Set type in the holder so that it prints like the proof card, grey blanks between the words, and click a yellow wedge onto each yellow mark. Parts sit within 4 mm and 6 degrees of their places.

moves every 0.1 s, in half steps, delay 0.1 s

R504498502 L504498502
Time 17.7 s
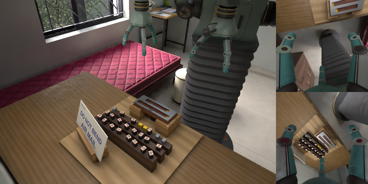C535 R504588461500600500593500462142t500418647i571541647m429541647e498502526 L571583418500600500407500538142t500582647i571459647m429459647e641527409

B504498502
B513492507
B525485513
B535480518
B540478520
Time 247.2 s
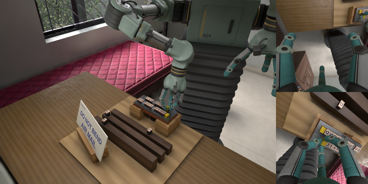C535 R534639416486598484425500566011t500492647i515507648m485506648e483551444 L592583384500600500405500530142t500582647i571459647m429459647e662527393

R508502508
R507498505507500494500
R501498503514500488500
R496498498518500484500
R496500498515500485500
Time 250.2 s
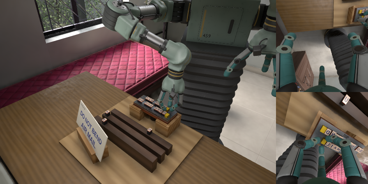C535 R535640416493600493425500566023t500486647i518510647m479510648e480552447 L592583384500600500405500530142t500582647i571459647m429459647e662527393

R496484498i499499500m500501499
Ri499500499
hold
Ri500501499m499501499
hold
hold
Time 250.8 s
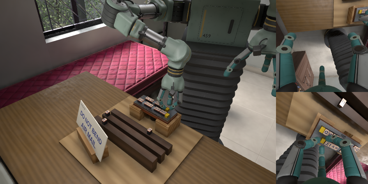C535 R534637415493600493425500566023t500486647i518510647m479511647e480550447 L592583384500600500405500530142t500582647i571459647m429459647e662527393

Rt500504500i495498500m505498500
R501498503501500498500t500505500m505498500
R501498503503500497500t500505500i495497500m505498500
R500498504t500505500i495497500m505497500
R502496505504502495500t500505500i495497500m505497500
R502496505504502495500i495497500m505497500
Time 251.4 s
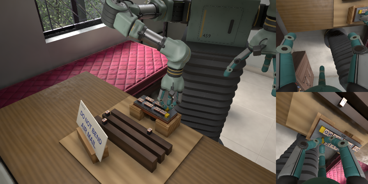C535 R534637415495600494425500566011t500492647i513507647m484509647e479551448 L592583384500600500405500530142t500582647i571459647m429459647e662527393

R503498503505500493500i494497500m505497500
R503498503504500495500i494497499m505497499
R501498503504500495500i494497499m505497500
R501496503504500495500m505497499
Ri496497498m505497499
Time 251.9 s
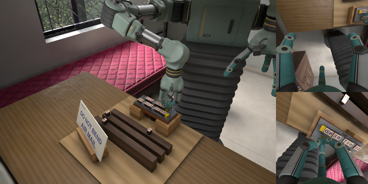C535 R534637416498600498425500567001t500494647i508505648m491505647e478551449 L592583384500600500405500530142t500582647i571459647m429459647e662527393

R501498503503500499500t500504498i494496497m503498498
Rt500506497i492495495m505497497
hold
hold
R501504503
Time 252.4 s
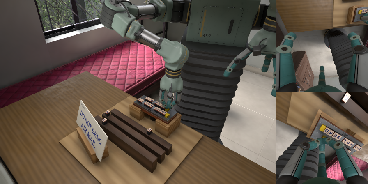C535 R534637416500600500425500567000t500494647i507504648m492504647e478552449 L592583384500600500405500530142t500582647i571459647m429459647e662527393

R500508504t500505497i493496496
R500512504t500504497
R501510503
R501514503
R502516501i494497496
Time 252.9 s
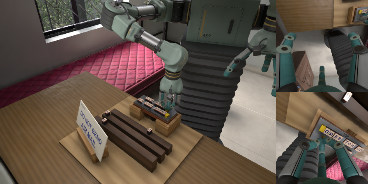C535 R534639416500600500426500567000t500494647i506504648m492504647e478553449 L592583384500600500405500530142t500582647i571459647m429459647e662527393

R503524503t500504498
R503530503
R500532504m504498498
R500534504t500504498
Ri495498499m503498499
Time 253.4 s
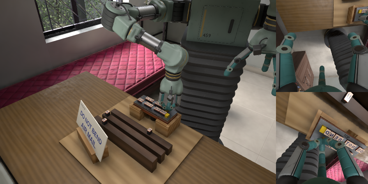C535 R534640416499600499426500567000t500494647i506504645m493504645e478554448 L592583385500600500405500530142t500582647i571459647m429459647e662527393

Rt500503498
Rm504499499
hold
Ri496498499
R500530504
R500518504t500502499
R500502504i496499500
R500484504
R500468504t500502498
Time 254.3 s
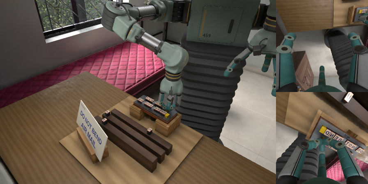C535 R534640416499600500425500567000t500493646i506504645m493504645e478554448 L592583384500600500405500530142t500582647i571459647m429459647e662528393

R500454504
R502452505
R502462505
R501476503t500503499
hold
